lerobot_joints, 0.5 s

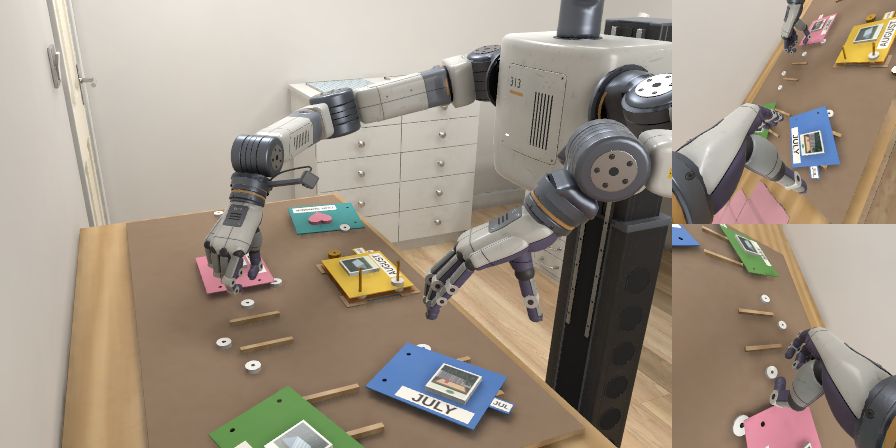R joints 76 18 -81 69 76 -53 -1, 668 7 45, 0 0 -100, 64 77 0, 19, tips 17 23 106, 17 71 108, 6 43 74, -10 40 66, -22 39 59. L joints 61 93 -58 123 95 -55 -4, 440 349 147, 0 0 -100, -83 56 0, 96, tips 15 12 123, 21 -106 124, 4 -106 125, -13 -107 122, -28 -104 102. Torso joints 672. Base. Camera 815 876 518, -31 -87 -39, -94 34 -2
{"right_j1.pos": 76.3, "right_j2.pos": 18.4, "right_j3.pos": -81.0, "right_j4.pos": 69.0, "right_j5.pos": 76.5, "right_j6.pos": -52.5, "right_j7.pos": -0.7, "right_grip.pos": 20, "right_thumb_x.pos": 17.3, "right_thumb_y.pos": 23.2, "right_thumb_z.pos": 106.4, "right_index_x.pos": 17.2, "right_index_y.pos": 70.9, "right_index_z.pos": 107.8, "right_middle_x.pos": 6.1, "right_middle_y.pos": 43.3, "right_middle_z.pos": 74.3, "right_ring_x.pos": -9.8, "right_ring_y.pos": 40.0, "right_ring_z.pos": 65.9, "right_little_x.pos": -21.6, "right_little_y.pos": 38.6, "right_little_z.pos": 59.5, "left_j1.pos": 61.1, "left_j2.pos": 92.8, "left_j3.pos": -58.2, "left_j4.pos": 122.9, "left_j5.pos": 95.2, "left_j6.pos": -54.6, "left_j7.pos": -4.3, "left_grip.pos": 100, "left_thumb_x.pos": 15.1, "left_thumb_y.pos": 12.0, "left_thumb_z.pos": 123.1, "left_index_x.pos": 21.1, "left_index_y.pos": -105.7, "left_index_z.pos": 124.2, "left_middle_x.pos": 4.0, "left_middle_y.pos": -106.2, "left_middle_z.pos": 125.3, "left_ring_x.pos": -12.5, "left_ring_y.pos": -106.9, "left_ring_z.pos": 121.5, "left_little_x.pos": -28.1, "left_little_y.pos": -104.4, "left_little_z.pos": 102.2, "t1.pos": 671.6, "forward.pos": 0.0, "left.pos": 0.0, "turn_left.pos": 0.0}

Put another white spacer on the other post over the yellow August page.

{"right_j1.pos": 74.4, "right_j2.pos": 18.1, "right_j3.pos": -81.3, "right_j4.pos": 68.1, "right_j5.pos": 75.6, "right_j6.pos": -51.0, "right_j7.pos": -1.2, "right_grip.pos": 20, "right_thumb_x.pos": 17.2, "right_thumb_y.pos": 23.1, "right_thumb_z.pos": 106.4, "right_index_x.pos": 17.2, "right_index_y.pos": 71.0, "right_index_z.pos": 107.7, "right_middle_x.pos": 6.1, "right_middle_y.pos": 43.3, "right_middle_z.pos": 74.4, "right_ring_x.pos": -9.9, "right_ring_y.pos": 39.9, "right_ring_z.pos": 65.8, "right_little_x.pos": -21.0, "right_little_y.pos": 39.4, "right_little_z.pos": 58.7, "left_j1.pos": 61.1, "left_j2.pos": 92.8, "left_j3.pos": -58.1, "left_j4.pos": 122.9, "left_j5.pos": 95.2, "left_j6.pos": -54.7, "left_j7.pos": -4.3, "left_grip.pos": 100, "left_thumb_x.pos": 15.1, "left_thumb_y.pos": 12.0, "left_thumb_z.pos": 123.1, "left_index_x.pos": 21.1, "left_index_y.pos": -105.7, "left_index_z.pos": 124.2, "left_middle_x.pos": 4.0, "left_middle_y.pos": -106.2, "left_middle_z.pos": 125.3, "left_ring_x.pos": -12.5, "left_ring_y.pos": -106.9, "left_ring_z.pos": 121.5, "left_little_x.pos": -28.1, "left_little_y.pos": -104.4, "left_little_z.pos": 102.2, "t1.pos": 671.6, "forward.pos": 0.0, "left.pos": 0.2, "turn_left.pos": 0.0}
